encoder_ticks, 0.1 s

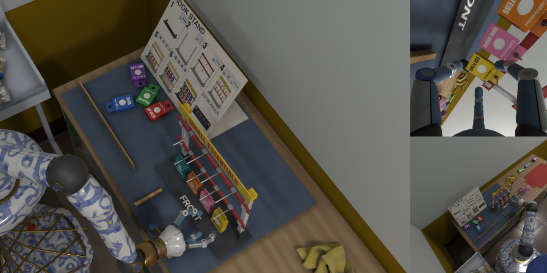R joints 53 59 -13 94 -69 -69 32, 518 -439 101, 94 0 -33, 33 0 94, 68, tips 0 -42 146, 36 21 147, -36 21 146. Torso joints 585. Base. Camera 151 -872 1674, 30 38 -87, 84 -54 5
2655,2720,1895,3113,1267,1264,2413,68,0,-42,146,36,21,147,-36,21,146,585,0,0,2048

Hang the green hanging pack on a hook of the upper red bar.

2601,2633,1872,3247,1293,1342,2365,68,0,-42,146,37,21,147,-36,21,146,585,0,0,2048
